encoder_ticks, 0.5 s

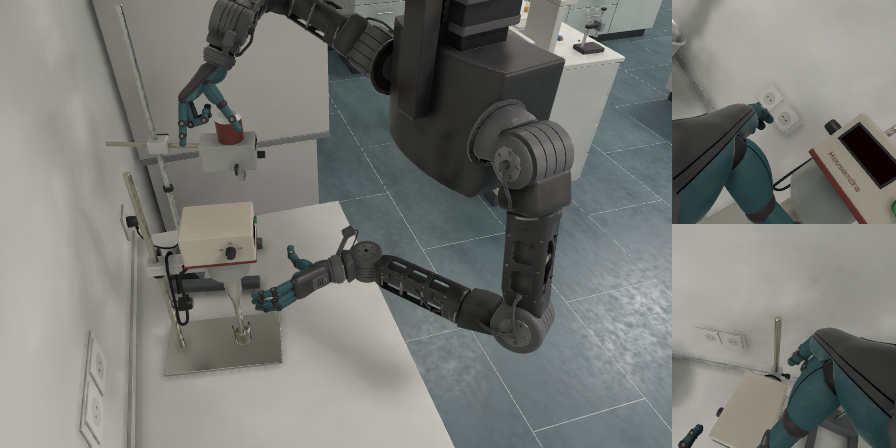R joints 132 70 -114 129 -91 68 -90, 464 -197 598, -2 47 -88, 93 -32 -19, 72, tips 15 -12 123, 15 106 124, 6 43 74, -10 40 66. L joints 1 22 -62 108 105 50 -6, 423 -54 311, 63 -77 -10, -77 -64 -1, 96, tips 15 36 106, 21 -129 107, 4 -131 108, -13 -131 104. Torso joints 689. Base. Camera 669 747 1138, -35 -68 -64, -88 47 -1
3555,2843,754,3513,1008,2817,1029,72,15,-12,123,15,106,124,6,43,74,-10,40,66,2054,2293,1340,3276,3243,2622,1978,96,15,36,106,21,-129,107,4,-131,108,-13,-131,104,689,0,0,2048

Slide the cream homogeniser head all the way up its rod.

3555,2843,754,3513,1008,2817,1029,47,15,5,125,15,87,126,6,43,75,-10,39,67,2091,2227,1343,3207,3254,2609,1966,96,15,23,117,21,-113,120,4,-113,122,-13,-114,118,690,0,0,2048
